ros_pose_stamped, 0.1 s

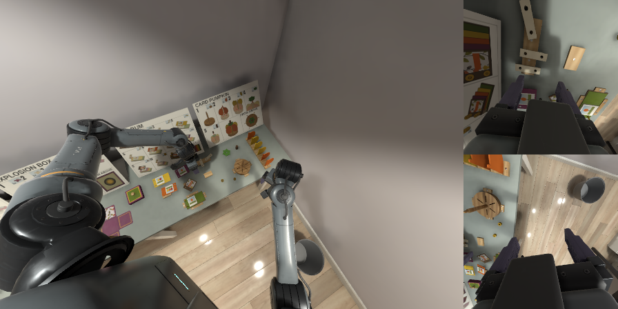R 463 5 226, 0 0 -100, 0 -100 0, 94. L 347 427 52, 0 -1 -100, -41 -91 1, 66. Base. Camera 209 38 923, 35 27 -90, 62 -79 0
right_pose: {position: {x: 0.4633, y: 0.0053, z: 0.2265}, orientation: {x: 1.000, y: 0.000, z: 0.000, w: 0.000}}
right_gripper: {position: 0.0940}
left_pose: {position: {x: 0.3469, y: 0.4272, z: 0.0520}, orientation: {x: 0.977, y: -0.211, z: 0.000, w: 0.004}}
left_gripper: {position: 0.0664}
base: {forward: 0.0000, left: 0.0000, turn_left: 0.000}

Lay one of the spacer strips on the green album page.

right_pose: {position: {x: 0.4633, y: 0.0052, z: 0.2264}, orientation: {x: 1.000, y: 0.000, z: 0.000, w: 0.000}}
left_pose: {position: {x: 0.3727, y: 0.4437, z: 0.0470}, orientation: {x: 0.978, y: -0.211, z: 0.001, w: 0.003}}
base: {forward: -0.0001, left: 0.0002, turn_left: 0.000}
